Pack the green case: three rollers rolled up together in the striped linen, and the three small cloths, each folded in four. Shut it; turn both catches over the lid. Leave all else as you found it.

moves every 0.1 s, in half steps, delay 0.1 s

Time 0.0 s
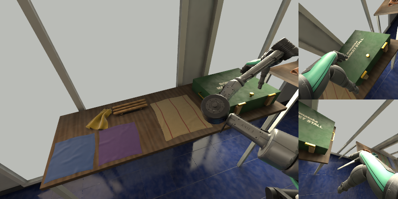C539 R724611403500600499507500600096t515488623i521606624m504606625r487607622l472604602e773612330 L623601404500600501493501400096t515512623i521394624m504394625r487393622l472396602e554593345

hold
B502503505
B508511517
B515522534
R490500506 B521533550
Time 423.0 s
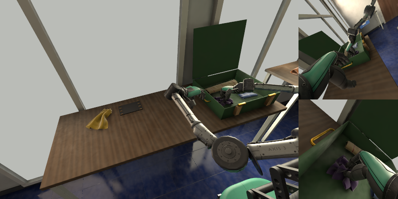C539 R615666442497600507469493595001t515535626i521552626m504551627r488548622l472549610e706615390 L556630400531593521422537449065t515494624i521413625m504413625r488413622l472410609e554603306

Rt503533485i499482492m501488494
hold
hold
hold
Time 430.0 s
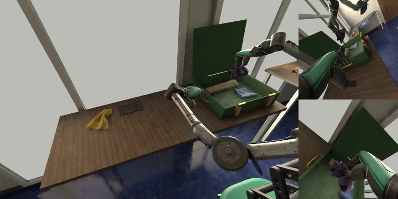C539 R619603439495599513462487591000t515538625i517553626m502549627r488547622l472549610e708595401 L556630400531593521422537449065t515494624i521413625m504413625r488413622l472410609e554603306

R510456494502492501500e516468512
R509458492503494502500e520462514
R509458492503494502500e516466512
R509458492502494501500e515466511
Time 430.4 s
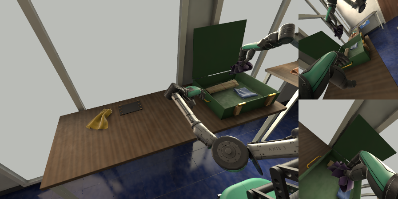C539 R622593437493599515457484589000t515538625i517553626m502549627r488547622l472549610e712588404 L556630400531593521422537449065t515494624i521413625m504413625r488413622l472410609e554603306

R508460493502494501500e516464509
R507466495502494501500e515472506
R507474495e510482503
R505482496
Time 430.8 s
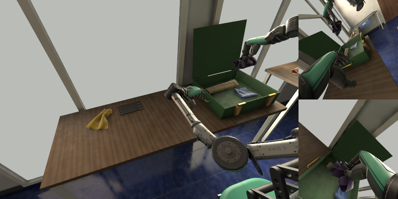C539 R623586436492598515454483587000t516538625i517553626m502549627r488547622l472549610e715582405 L556630400531593521422537449065t515494624i521413625m504413625r488413622l472410609e554603306

R502490497500498500500
hold
hold
hold
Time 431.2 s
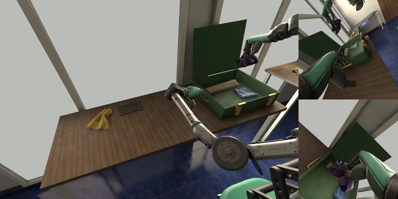C539 R623585436492598515453483587000t516538625i517553626m502549627r488547622l472549610e715582405 L556630400531593521422537449065t515494624i521413625m504413625r488413622l472410609e554603306

hold
B500501500
B499505500
B498510500
B497516501
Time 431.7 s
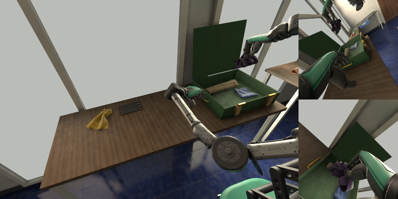C539 R623585436492598515453483587000t516538625i517553626m502549627r488547622l472549610e714582405 L555630400531593520422537449065t515494624i521413625m504413625r488413622l472410609e554603306

B497521501
B496527501
B495531501
B493536501
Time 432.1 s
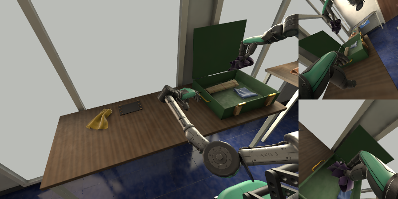C539 R612585430492598515453483587000t516538625i517553626m502549627r488547622l472549610e704582400 L545630395531593521422537449065t515494624i521413625m504413625r488413622l472410609e544603301

B493540501
B492545501
R497498498 B492548501
B491550501
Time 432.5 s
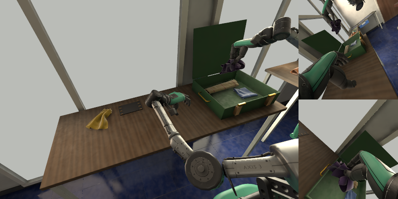C539 R599585423492598515453483586000t516538625i517553626m502549626r488547622l472549610e692582394 L531630387531593521422537449065t515494624i521413625m504413625r488413622l472410609e532603295

B491552502
B490554502
B491556501
B491557501
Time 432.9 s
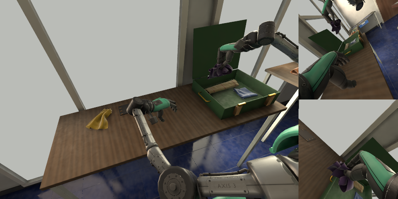C539 R577585412492598515452483586000t516538625i517553626m502549626r488547622l472549610e668582382 L509630376531593521423537449065t515494624i521413625m504413625r488413622l472410609e509603282

B490557502
B490556502
B491554502
B491552501
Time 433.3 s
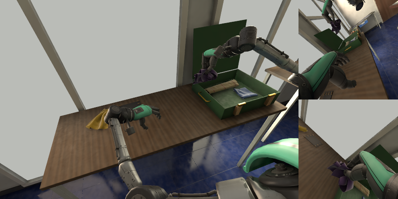C539 R555585401492598515452483586000t516538625i517553626m502549626r488547622l472549610e647582372 L488630364531593521423537448065t515494624i521413625m504413625r488413622l472410609e488603271

B491550501
B492548501
B493544502
B493540501
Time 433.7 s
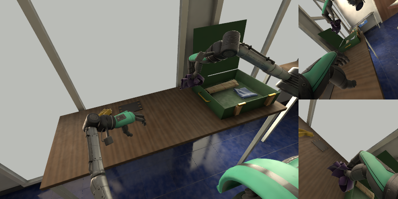C539 R539585393492598515452483586000t516538625i517553626m502549626r488547622l472549610e634582365 L473630356531593521423537448065t515494624i521413625m504413625r488413622l472410609e475603263

B493536501
B494531501
B496526501
B497521501
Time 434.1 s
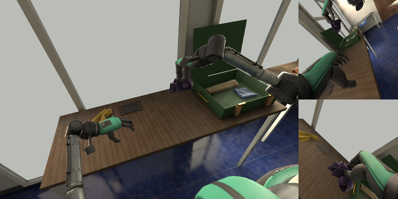C539 R525585385492598515451483586000t516538625i517553626m502549626r488547622l472549610e618582356 L459630348531593521423537448065t515494624i521413625m504413625r488413622l472410609e460603255

B497516500
B498510500
hold
hold
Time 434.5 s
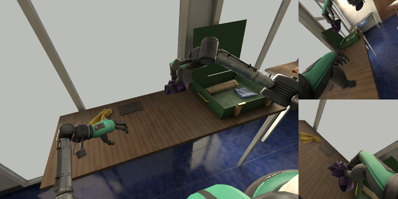C539 R521585383492598515451483586000t516538625i517553626m502549626r488547622l472549610e614582354 L454630346531593521423538448065t515494624i521413625m504413625r488413622l472410609e455603252

hold
hold
hold
hold
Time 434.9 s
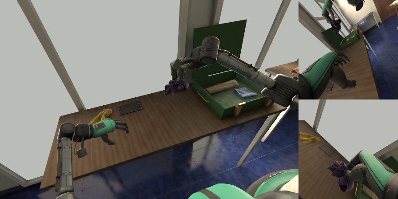C539 R522585383491598515451483586000t516538625i517553626m502549626r488547622l472549610e614582354 L455630346531593521423537448065t515494624i521413625m504413625r488413622l472410609e455603252

hold
hold
hold
R504500505500498500500 L509494505501498498500t500495500i500506500m500505500r500505500l500504500
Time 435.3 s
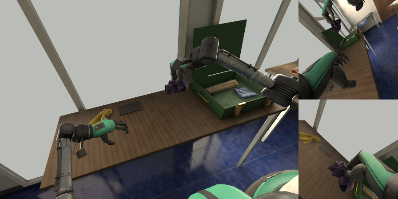C539 R522585383491598515451483586000t516538625i517553626m502549626r488547622l472549610e614582354 L455630346531593521423537448065t515494624i521413625m504413625r488413622l472410609e455603252

R507502508500496500500 L520490509505498496500
R510506515498494499500 L533484514506496494500t500495500i500506500m500505500r500505500l500504500
R512508519498492499500 L544480520507494492500t501500500i500500501m500501500r500504500l500504500
R515508522498492499500 L546476524508494491500t501493500i500504500m500502500l500503500
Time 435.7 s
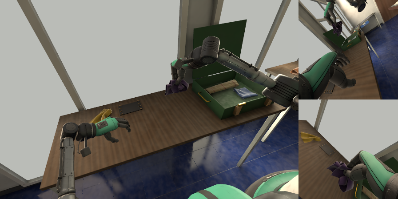C539 R523586385492599514449483584000t516538625i517553626m502549626r488547622l472549610e615582355 L459628348533591524426541447055t515489624i521420625m504419625r488418622l473415609e456604251

R517508523498492499500 L548476525509494492500t500498500i500502500m500502500l500501500
R515508522500492500500 L546476524509492492500t500496500i500503500l500500499
R516508521500492500500 L547478522509492492500t499500500i500499500l500501500
R514508520498492499500 L547476522509494489500l500501500
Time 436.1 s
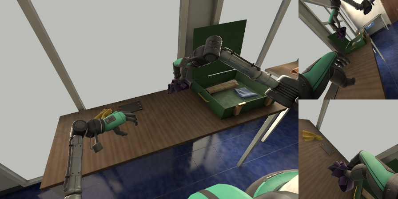C539 R526588390491599513443484581000t516538625i517553626m502549626r488547622l472549610e620584355 L470622354537587532431549446049t515485624i521422625m504420625r488420622l473418609e457607250

R515508522498492499500 L549476523509494489500t500501500
R515508522498490499500 L548476525509494492500e504508498
R515508522498490499500i503481492 L548478525509492492500l500499500
R515508522498492499500 L546476524509492492500
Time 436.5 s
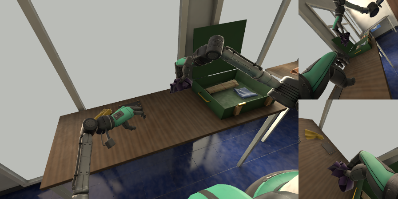C539 R529590394491599511439486578000t516538625i517553626m502549626r488547622l472549610e622585355 L479618359541583538436556447050t515486624i521421625m504420625r488420622l473419609e458609250

R514508520500492500500 L547478522509494489500
R514508520500492500500 L547476522509494492500
R516508521498492499500 L546478524509494492500
R515508522498492499500 L546476524509492492500
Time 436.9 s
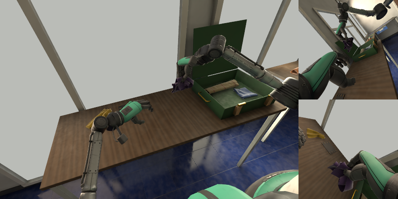C539 R532592399491599510434487574000t517539625i518554626m502549626r488547622l472549610e625586355 L489613364544577546443563447050t515486624i521421625m504420625r488420622l473418609e460612252

R515508522498490499500 L546478524509492489500
R513508521499490497500 L547478522508492491500
R513508521499492497500 L547478522509494492500e507508511
R513508521500492500500 L549476523509494492500
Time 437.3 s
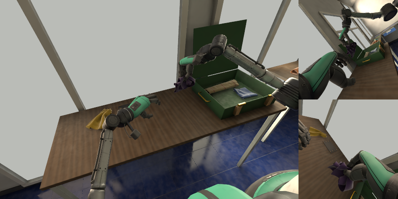C539 R535593403492599508429489569000t517539625i518554626m502548626r488547622l472549610e626587355 L499608370546572552450570448050t515486624i521421625m504420625r488420622l473418609e461614254

R516508521500492500500 L548476525509494492500
R516508521498492499500 L549476523509492492500
R515508522498492499500 L547478522509492492500
R513508521498492499500 L547478522509494492500
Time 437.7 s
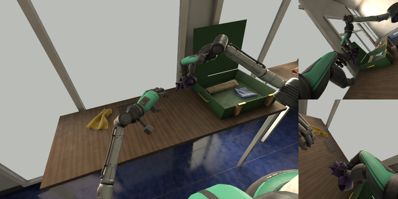C539 R537595407492599507426490566000t517539625i518554626m502548626r488547622l472549610e628587355 L507604374548566558456575450050t515486624i521421625m504420625r488420622l473418609e463616256

R514508520498492499500 L546478524508494491500
R512508519498492499500 L543478522508494491500
R512506516500492500500 L538482517507494492500
R509504512500494500500 L529486514507496495500
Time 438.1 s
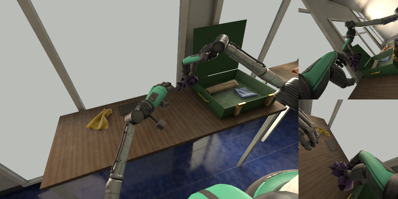C539 R540597411493600506422491562000t517539625i518554626m502548626r488547622l472549610e628587355 L516600379549560563463580453050t515486624i521421625m504420625r488420622l473418609e465618261

R507502508 L520490509505496496500
L510496503
hold
hold
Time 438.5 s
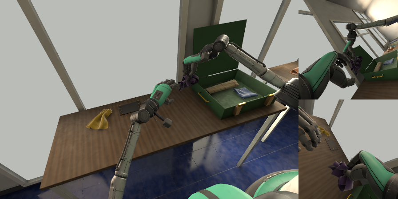C539 R541597412493600506421491560000t517539625i518554626m502548626r488547622l472549610e629587355 L520598381549557565466582454050t515486624i521421625m504420625r488420622l473418609e467619263

hold
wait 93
Le487484499
L502498501e471464497
Le465450496
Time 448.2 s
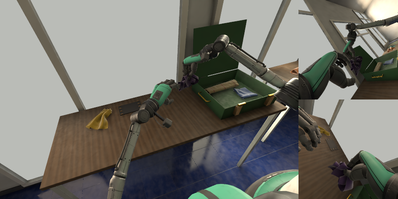C539 R541597412493600506421491560000t517539625i518554626m502548626r488547622l472549610e629587355 L520598381549557565466582454050t515486624i521421625m504420625r488420622l473418609e466618263

L500500500e468450495
Lt500499500i500501500m500501500r500501500l500501500e472454496
L498502499499498497500t500493500i500507500m500507500r500505500l500507500
L498498499498494492500t500497500i500504500m500504500r500506500l500506500e490484494
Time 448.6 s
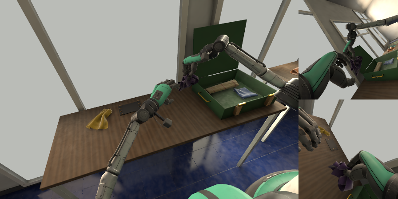C539 R541597412493600506421491560000t517539625i518554626m502548626r488547622l472549610e629587355 L520598381549557566466582454049t515485624i521421625m504421625r488421622l473419609e459608262

L501500498496490484500t500491499i500504500r500506500l500506500
L501500498492488477500t500498500i500503500m500503500r500503500l500502500
L501502498492486474500t500496500i500505500m500505500r500504500l500504500
L500502500493484473500t500497500i500504500m500505500
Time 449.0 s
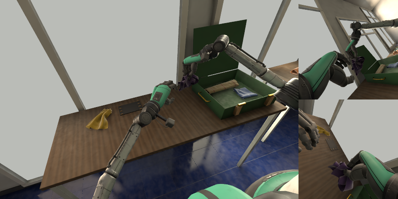C539 R541597412493600506421491560000t517539625i518554626m502548626r488547622l472549610e629587355 L520598381552553567482583448035t515479624i521428625m504428625r488428622l473426609e457605260

L500502500493484473500t501490498i500505499m500502499
L501502498493484473500t500501500i500501500m500501500
L499500497492484474500t500499500i500502500m500501500
L499502497490484473500t500492498i500505499m500504499
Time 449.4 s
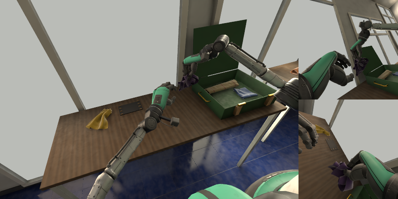C539 R541597412493600506421491560000t517539625i518554626m502548626r488547622l472549610e629587355 L520598381554547570504582443029t515475624i521432625m504430625r488430622l473428609e454597260

L498502499490484473500t500501500i500499500m500500501
L500502500492484474500m500499500
L500502500492482474500t499506502
L501502498493484473500
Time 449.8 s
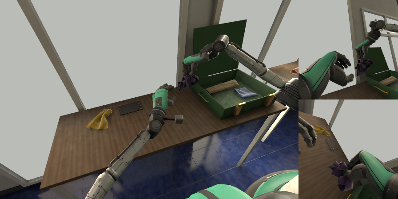C539 R541597412493600506421491560000t517539625i518554626m502548626r488547622l472549610e629587355 L520598381554541574526575439029t515475624i521431625m504431625r488430622l473428609e453595260

L501502498493484473500
L501500498492484474500
L501502498490484473500
L503502499492484474500
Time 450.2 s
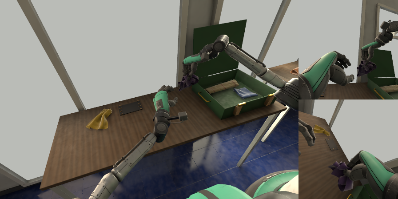C539 R541597412493600506421491560000t517539625i518554626m502548626r488547622l472549610e629587355 L520599380553536577543566439030t515476625i521431625m504431625r488430622l473428609e454597261

L503502499493484473500
L503500499493484473500
L501500498492484474500
L500502500492484474500
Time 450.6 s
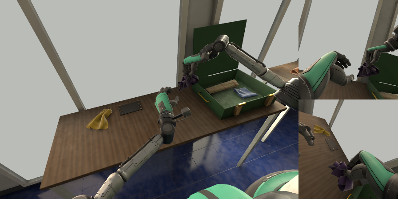C539 R541597412493600506421491560000t517539625i518554626m502548626r488547622l472549610e629587355 L520599380550530581563551442030t515476625i521431625m504431625r488430622l473428609e456600264

L503502499490484473500
L504502500491484472500e515524518
L503500502493482473500
L503500502492482474500
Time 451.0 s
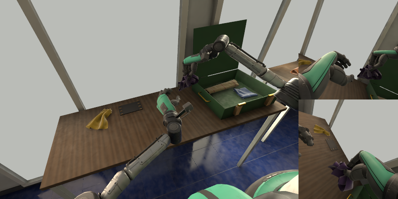C539 R541597412493600506421491560000t517539625i518554626m502548626r488547622l472549610e629587355 L520599381546526585578534447030t515476625i521431625m504431625r488430622l473428609e458604267

L504500500492484474500
L508500502492486474500e534552513
L507500504493484473500e567600504
L504502505493484473500e586614499
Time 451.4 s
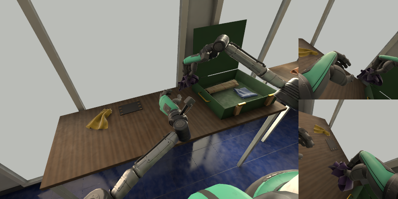C539 R541597412493600506421491560000t517539625i518554626m502548626r488547622l472549610e629587355 L521599381542523588588516454030t515476625i521431625m504431625r488430622l473428609e466615270

L504504505491482472500e581588507
L507500508492482474500e571560520
L513500514493486480500e560538528
L518502522495490485500e547522531
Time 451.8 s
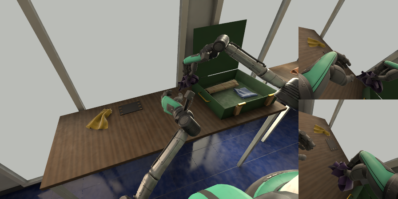C539 R541597412493600506421491560000t517539625i518554626m502548626r488547622l472549610e629587355 L522600383536522591593497464030t515476625i521431625m504431625r488430622l473428609e480629273

L520502525498494492500
R500500500 L521502528
L520502525
L519500523
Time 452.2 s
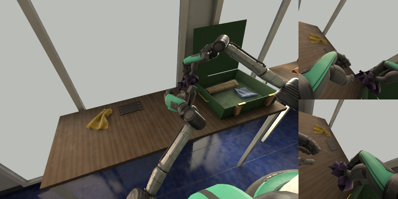C539 R541597412493600506421491560000t517539625i518554626m502548626r488547622l472549610e629587355 L526600389534521592594493466030t515476625i521431625m504431625r488430622l473428609e486630279

L515502518
L509500512
L505500507
hold
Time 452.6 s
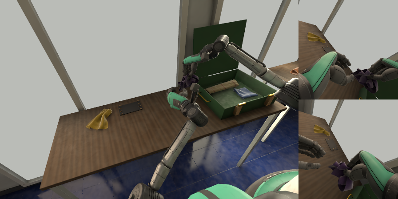C539 R541597412493600506421491560000t517539625i518554626m502548626r488547622l472549610e629587355 L528600392534521592594493466030t515476625i521431625m504431625r488430622l473428609e488630281

hold
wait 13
L502500501t500495499i500502500m500502500r500504500l500502500
L504500505t500494499i500504500m500504500r500506500l500505500
L508502509t500495500i500504500
